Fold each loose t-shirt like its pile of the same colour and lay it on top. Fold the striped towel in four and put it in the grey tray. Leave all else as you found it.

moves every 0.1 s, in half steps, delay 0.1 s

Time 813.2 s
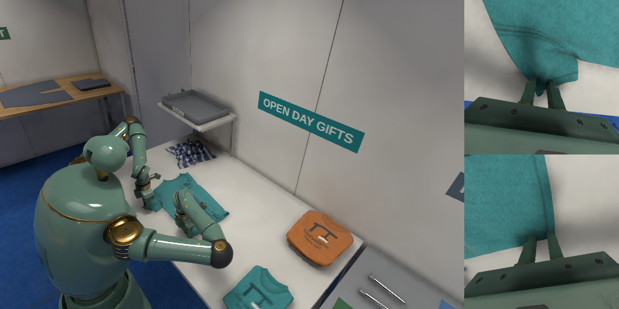C534 R462749447504600503564499423022e500695385 L406750487500600500562500421022e381668549

R496500502500500500495 L498504498500500500495
R496500502
R496502502500500500496 L498502500500500500496
R496502502
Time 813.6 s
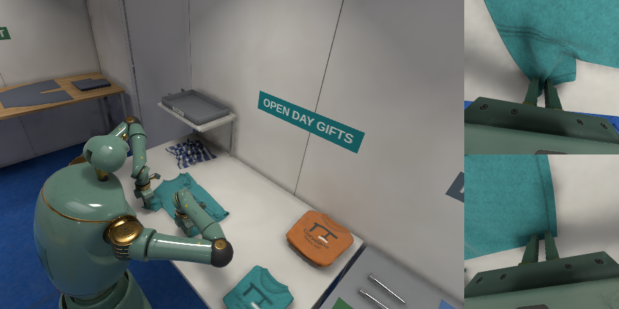C534 R462749448504600503564499423013e500695386 L406750487500600500562500421013e381668549

R497500504500500500497 L500504500500500500497
R497502504
R496502502
R496502502
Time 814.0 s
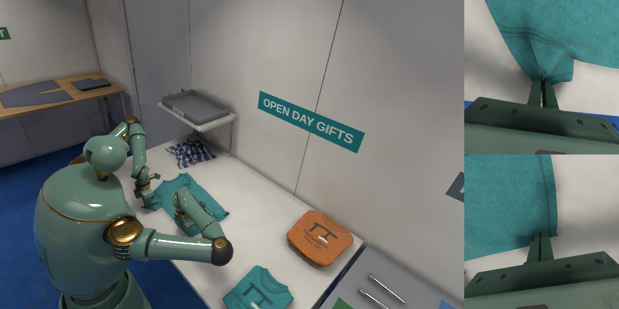C534 R461749449504600503564499423001e500696387 L406750487500600500562500421005e381668549

R496502502
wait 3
L500502500
hold
hold
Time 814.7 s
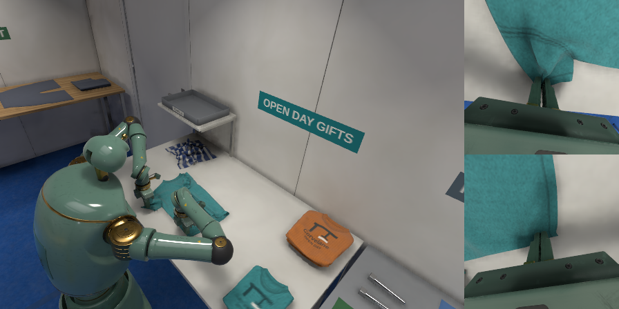C534 R461749449504600503564499423001e500696388 L406750487500600500562500421005e381668549

R500496500
R500492500502498500506
R500488500
R502484502502500500525
R508484503500500502500
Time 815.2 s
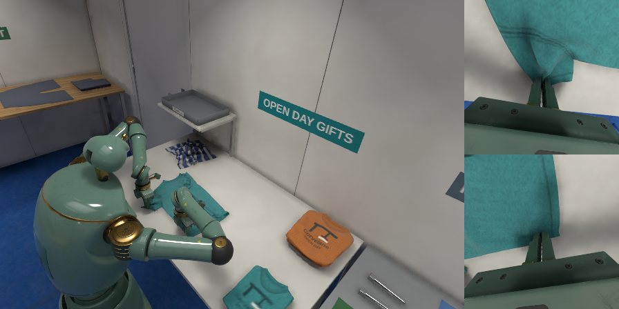C534 R461748449504600504565500424005e500695388 L406750487500600500562500421005e381668549

R515490504498500502507
R513498504497500504500
R509506505497500504500
R504510503497500504500
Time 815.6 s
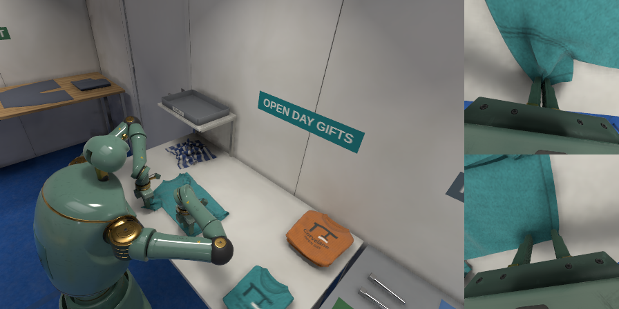C534 R463746450502600503565501424037e500694387 L406750487500600500562500421005e381668549

R502510502
hold
hold
hold
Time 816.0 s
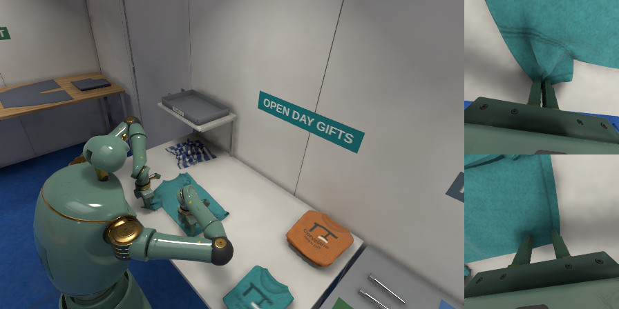C534 R464748451500600501565501424037e500695387 L406750487500600500562500421005e381668549

R500500500
R500502500498500500500
hold
R500502500
hold
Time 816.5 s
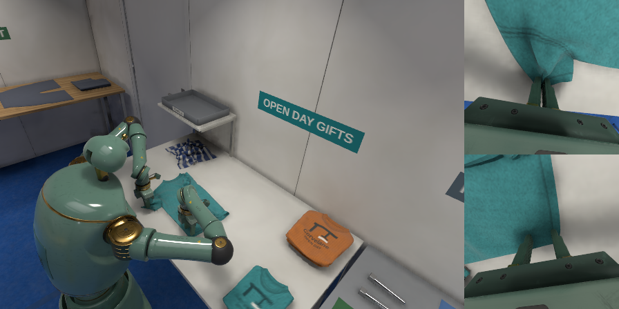C534 R464748451500600500565500424037e500695388 L406750487500600500562500421005e381668549

R500502500
hold
hold
R498502500500500500494
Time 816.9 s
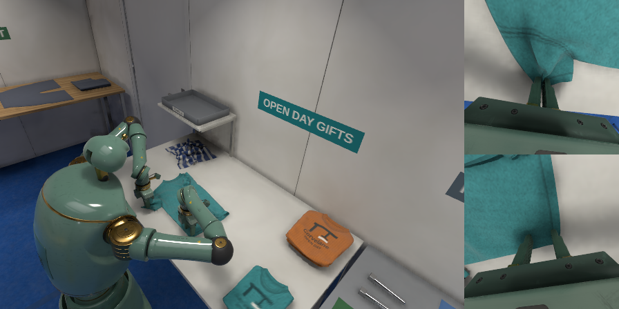C534 R464749451500600500565500424037e500695387 L406750487500600500562500421005e381668549

hold
R496502502500500500493
R497500504
R497502504500500500495
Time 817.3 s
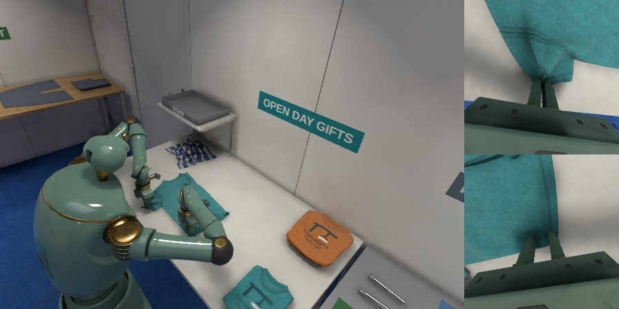C534 R464749451500600500565500424026e500695388 L406750487500600500562500421005e381668549

R496502502
R496502502502500500495
R496502502
R497502504500500500494
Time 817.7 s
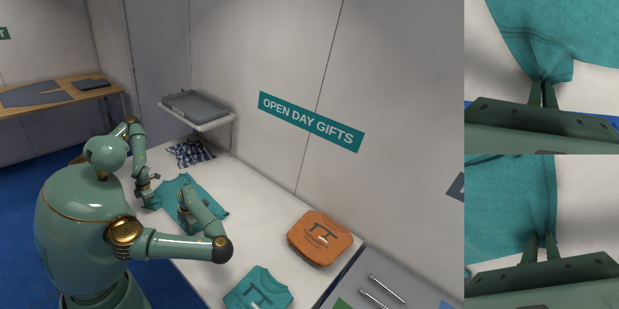C534 R463749452500600501565500424016e500696389 L406750487500600500562500421005e381668549

R495502505
R496504502500500500497
R496504502
R496502502
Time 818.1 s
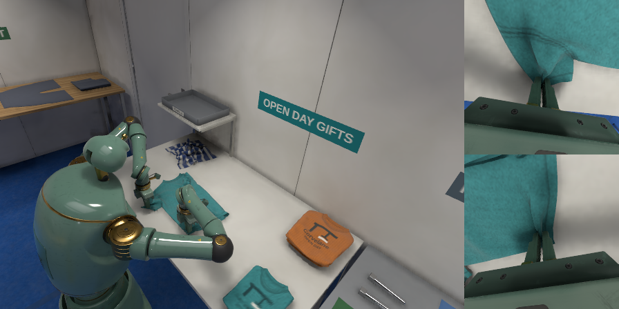C534 R462749453500600501565500424006e500696390 L406750487500600500562500421005e381668549

R497504504
R496504502
hold
R498502500
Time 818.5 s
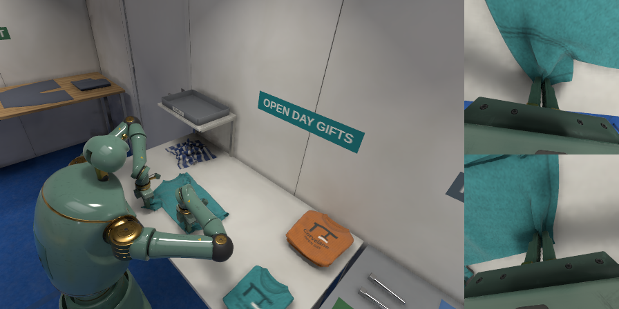C534 R462749453500600501565500424006e500696391 L406750487500600500562500421005e381668549

hold
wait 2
R502496502497500504500 L500492502
R504488501493500509500 L502480504
R504478503490500513500 L507468509498500502500
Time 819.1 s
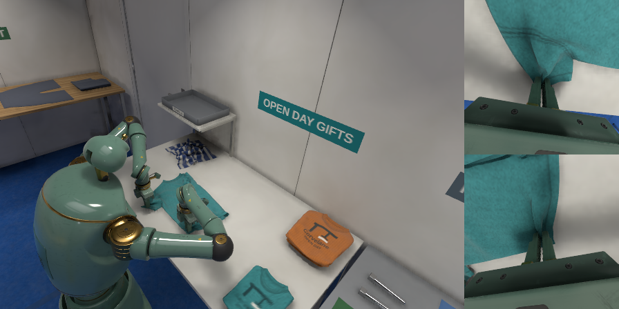C534 R462749454498600499565500424006e500696392 L407749488500600500562500421005e381667549

R507472505486500516500 L514460512
R509476509486500516500 L518458518497500504500
R511482511488500514500 L523458519495500507500
R513486510489500511500 L527458525495498507500
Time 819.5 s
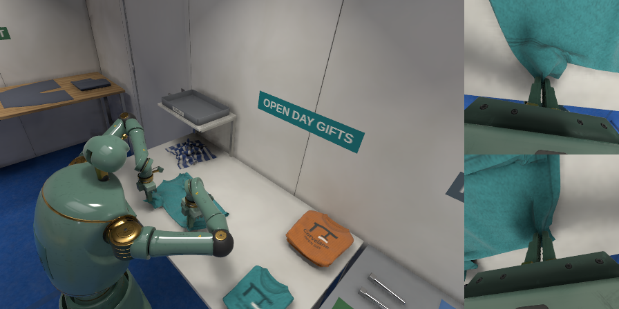C534 R464744455487599489565500424006e500693394 L410741491498600498562500422005e376663550

R513486510491500511500 L533458526495498507500
R511488511491500511500 L538460530495500507500
R513490510491500511500 L540464531495500509500
R514490512491500511500 L540468533495498507500
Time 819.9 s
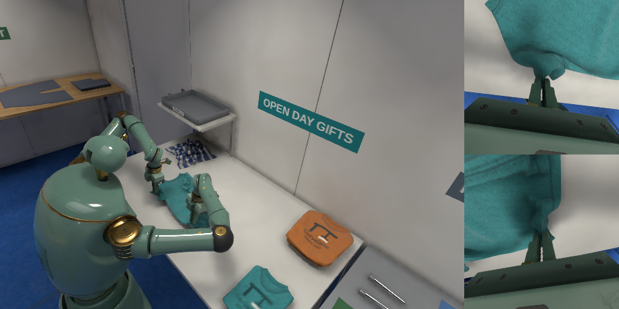C534 R467741458479596482565500424006e500692397 L418732497493600494562500422005e373661551

R514492512491500511500 L540474533495498507500
R514494512491500511500 L540482533495500507500
R513496510489500511500 L538490532495500507500
R514500512489500511500 L538500530495498507500
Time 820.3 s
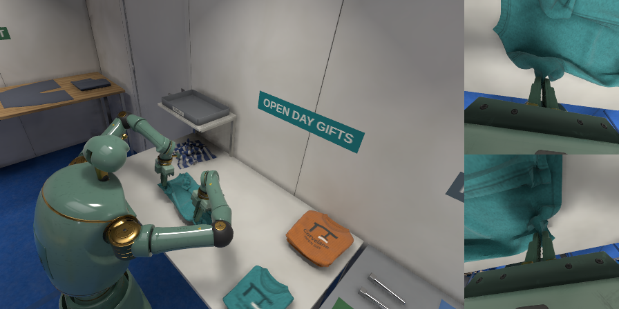C534 R470740460471592476565501424006e500690401 L427727504487599489563500422005e374662550

R514502512491500511500 L536508530495498507500
R516504512491500511500 L536516528495500505500
R516508512489500511500 L536520528497500504500
R514512512489500511500 L536528530497498506500
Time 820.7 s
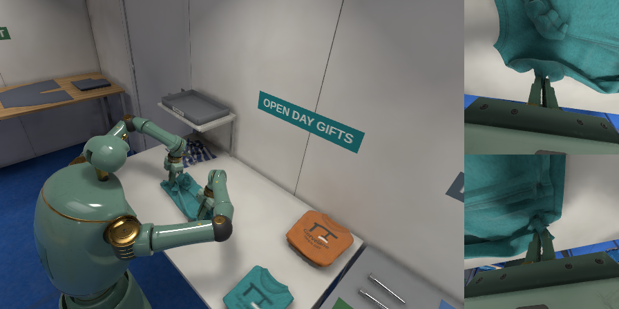C534 R474740463463587469564500424006e499690407 L435730511482597485564499423005e379666550

R516514512491500511500 L536536530495498507500e531528492
R516514512491500511500 L533540526497498504500
R514514512491500509500 L531540524497498504500
R509512509493500507500 L525536519
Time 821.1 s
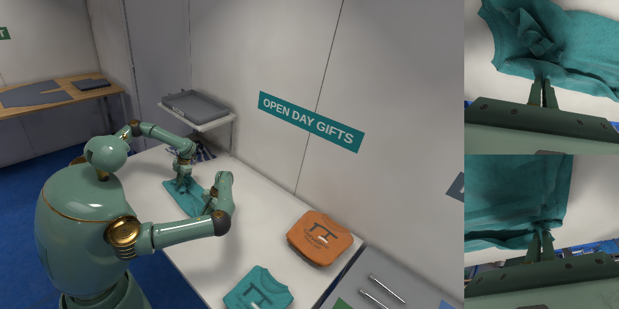C534 R477743466455581463564501424006e498690413 L442738517478596482565500424005e386672548

R507510505497500504500 L518528514498500502500
R502506504498500502500 L509514507
hold
hold
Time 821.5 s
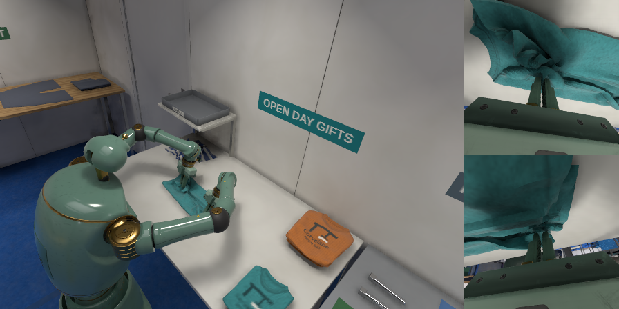C534 R479745467453579460564500424006e496691417 L446743520476595480565501424005e390677547

R500498498
R500498498 L500498498500500498504
R498494496 L500500500
R495490495498500502500 L500502500500500500511
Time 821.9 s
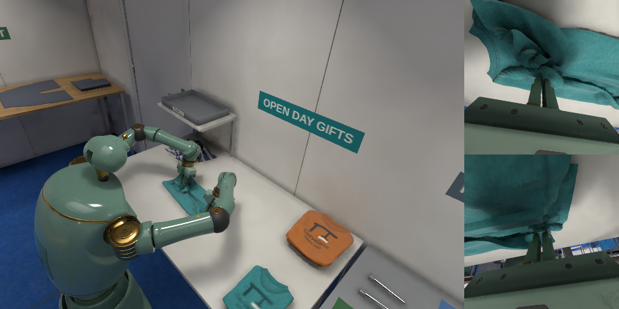C534 R478745467453579460564500424006e496691417 L446743520477595480565500424005e389677547

R495488493 L502502500
R497488492498500502500 L502502500500500500519
R497488492498498502500 L502502500
R495490493498498502500
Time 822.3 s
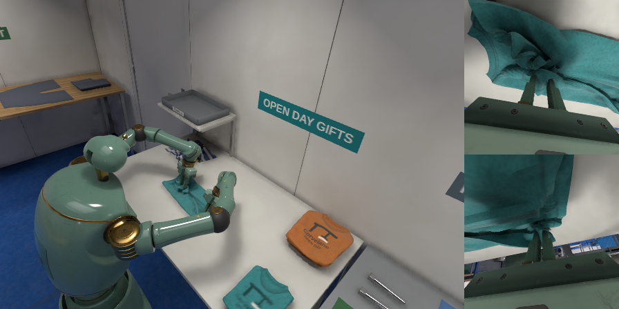C534 R478743466451577459565500424006e497690417 L446743520476595480565500424024e390678547

hold
R498496498
hold
hold
R497494494498502500500 L504484503501496496505
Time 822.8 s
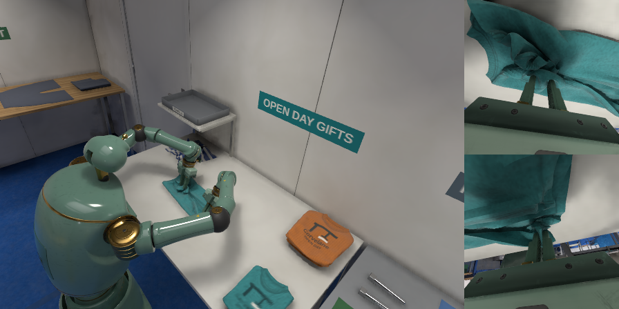C534 R477742465451577458565500424006e497689416 L446744520477595480565500424024e390678547

R495490491 L511468507503492492504
R493490489 L513460504505484489500
R493490489 L512460497503476490500
R493492491 L510462487501470490500
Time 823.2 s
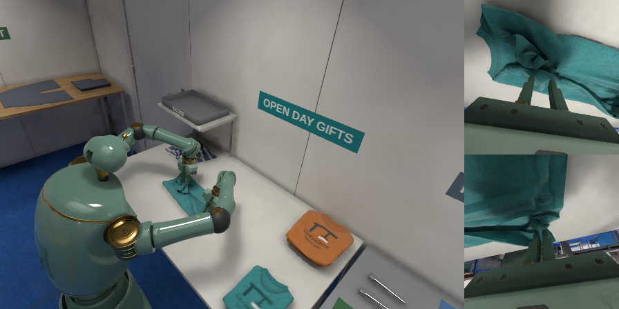C534 R477740464451576458564500424006e497689415 L448738521483597481569498428028e388675547

R495492493 L509464479499468490500e484468500
R495494493 L510470469497466492505
R495496495 L512472464495466493500
R495496495 L511478460495466493497
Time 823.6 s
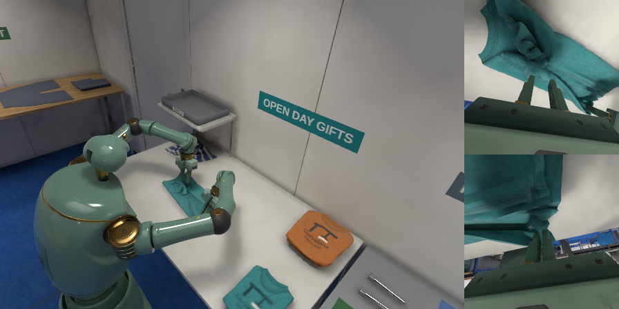C534 R475739462451576458564500424006e498688413 L451731517494597478584493446034e385669547

L511480458495466493500
R498496496 L511484458497466492500
R497496494 L511488460497466492500
R495496495 L509492463495466493500
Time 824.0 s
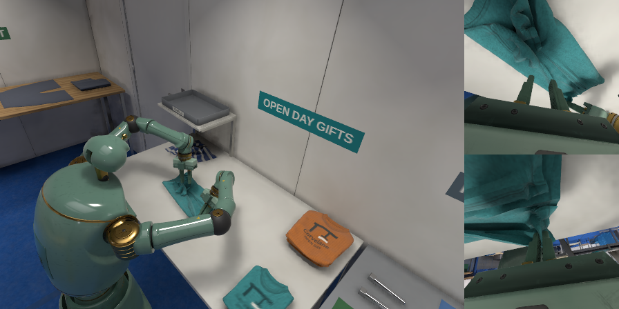C534 R475739461451576458564500424006e498688412 L454727508506597475594487470031e383665547

R495496495 L508496465491466495500e496484497
L506498467490466497505e495484495
R498496496 L506498465488466499500e499488494
R497496494 L506500467488468499500e501490494
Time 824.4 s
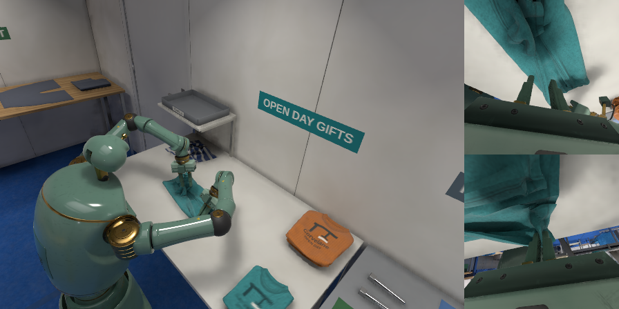C534 R474738460451576458564500424006e498688411 L456726501516595473598482496034e383661545

R497496494 L506498467488468499497e499488494
R495498495 L504500465486466500500e501486492
R496498497 L504502465486466500500
R498498496 L504504467488468499500
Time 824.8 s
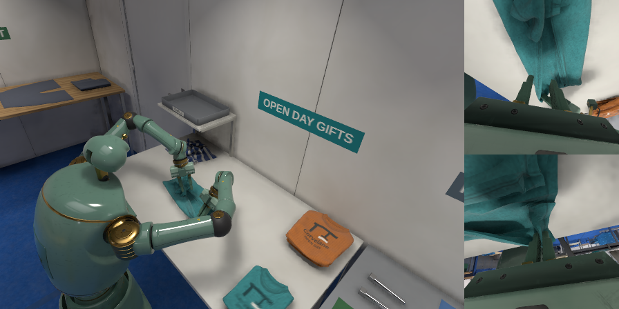C534 R474738460451576458564500424006e498688410 L457726493523592469596484522033e383659544

R498498496 L502506468488468501500
R497498494 L502506468488466499500
L502506469488466499504
R498498496 L503508471488470499500e505472475
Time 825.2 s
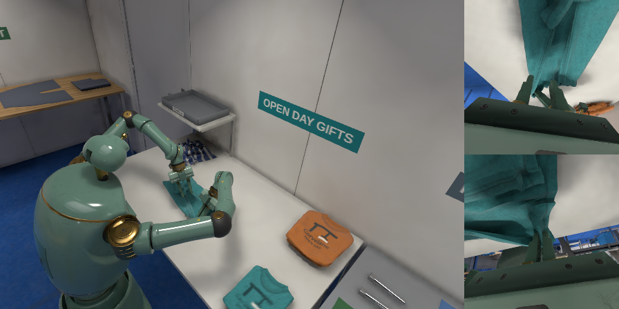C534 R473737459451576458564500424006e498688409 L458727487531589467588487547033e383655541

R498498496 L501510474490472499497e507470471
L499508478492478501500e507476475
R498496498 L500504484494484501500e506482481
L499502490
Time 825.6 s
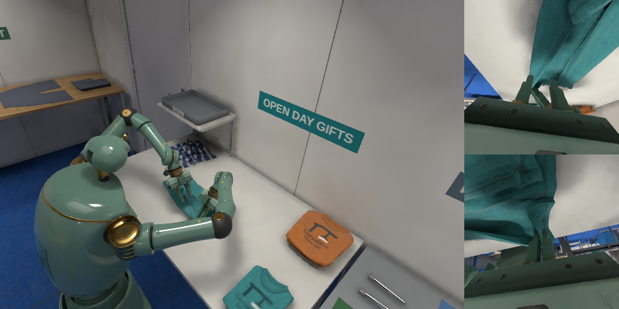C534 R473737458451576458564500423006e499688409 L459729481537587468576491564034e385649536

hold
L500500500500500500500
hold
hold
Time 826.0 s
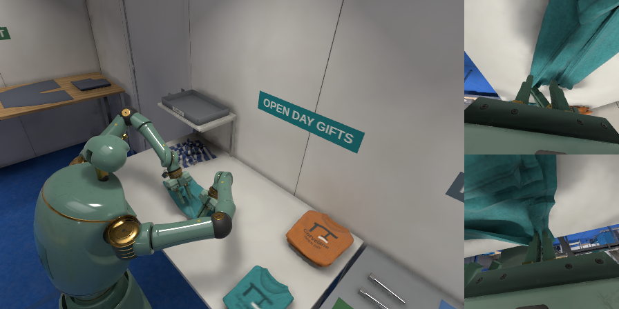C534 R473737458451576458564500424006e499688409 L459730480538587468574493567034e385648534

hold
R498500498502500502500 L501498496498500498504
R498500498507500505500 L505498489494502497500
R500498498511500507500 L508500483491506493500
R500498500513500510500 L512502480489508491503
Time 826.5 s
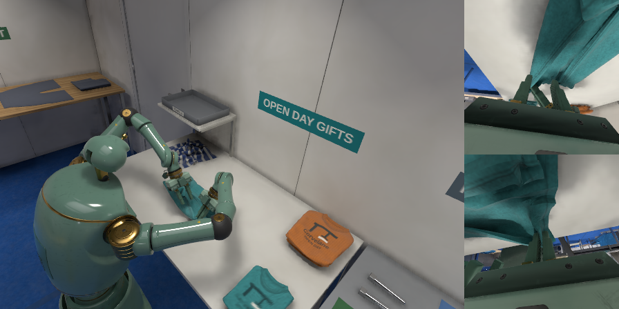C534 R473737458449576461564504424006e499689408 L460730479539585465574493567038e386649535

R500500498516500512500 L513506476485508494500
R500500498516500512500 L515508474485508492500
R500500498516500512500 L515512472487508492500
R498498500514500512500 L515514472489508493500
